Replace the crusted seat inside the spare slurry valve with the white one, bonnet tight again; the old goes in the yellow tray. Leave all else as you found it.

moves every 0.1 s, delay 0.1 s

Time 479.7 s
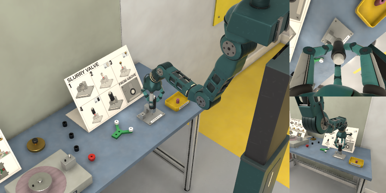C540 R517840652500600500581501441035t500476651i524514652m477513652e576783592

R501501499500461499500i501501500
R502501499499448500500
R501500500499442500500t500499500m498501500
R500499501500440500500t500498500
R500500500499440500500
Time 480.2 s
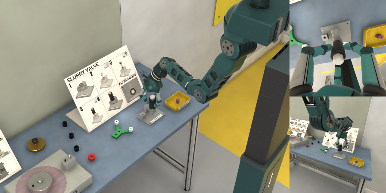C540 R517841651501600501599499516039t500474651i525515652m476514652e574780599

R500500500499440500500t500498501m499501501
R500500500499440500500t500498501
R500499500499440500500t500498501i501500500
R500499500499440499500
R500499500500440499500
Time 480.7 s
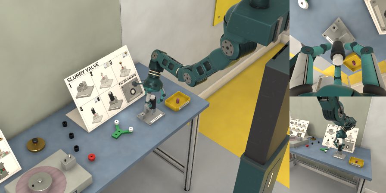C540 R517841651499600500534500594043t500471652i526515652m474515653e563769614

R500499499500440499500
R500499500500440499500
R500499500500440499500
R500499500500440500500
R500500500500440500500
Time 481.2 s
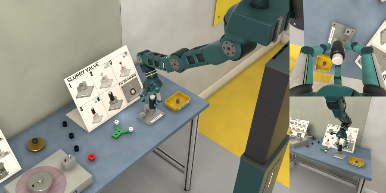C540 R517840651499600500434500575043t500470652i526515652m474515653e548755622

R500500500500440499500
R500500500501440499500
R500500500501440500500
R500501499501440500500
R500501500501440500500
